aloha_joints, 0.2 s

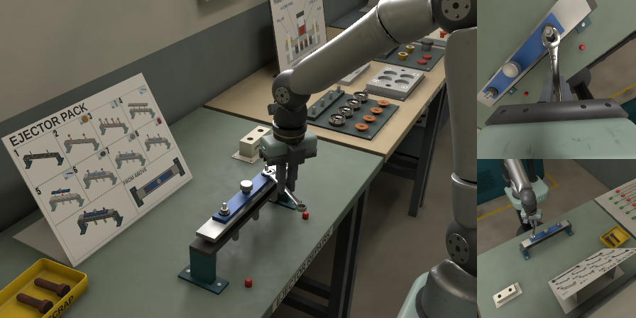R joints 35 14 26 120 -9 48 32, 442 -84 138, 0 0 -100, -59 -81 0, 12. Torso joints 516. Camera 11 841 795, 44 -74 -50, -86 -52 1
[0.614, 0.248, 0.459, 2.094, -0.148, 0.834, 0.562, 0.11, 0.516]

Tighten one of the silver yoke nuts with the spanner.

[0.620, 0.213, 0.465, 2.136, -0.130, 0.820, 0.545, 0.00, 0.516]
